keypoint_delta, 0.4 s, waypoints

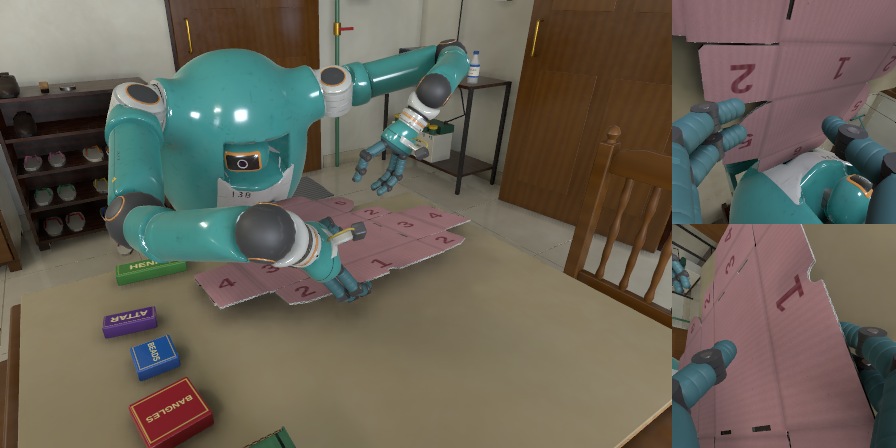R 23 394 623, 46 59 66, 30 60 -74, 75, tips 0 -46 146, 12 45 147, -12 45 147. L 74 374 929, -56 81 -16, -64 -55 -54, 59, tips 0 39 145, 12 -38 146, -12 -38 147. Base. Camera 475, 0 46 89, 100 0 0

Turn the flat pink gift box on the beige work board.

R500500500499498503502503497t500500500i500500500m500500500 L643507466521512477540511470t500500500i500500500m500500500 B500500500
